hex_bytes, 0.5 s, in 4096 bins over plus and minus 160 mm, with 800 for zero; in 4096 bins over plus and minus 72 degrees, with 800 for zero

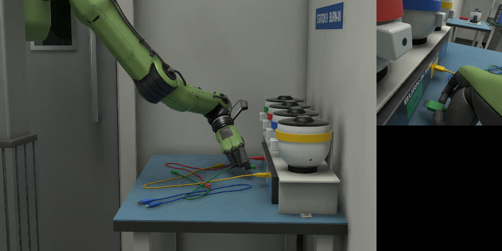R 169 386 1638, 44 90 -3, -6 0 -100, 5, tips 18 33 106, 18 60 108, 6 45 62, -10 43 56. Base. Camera 406, 0 16 99, 100 1 0

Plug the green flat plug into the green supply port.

8A17FC832800800800FFF800800800800800800800800800800800800800800800
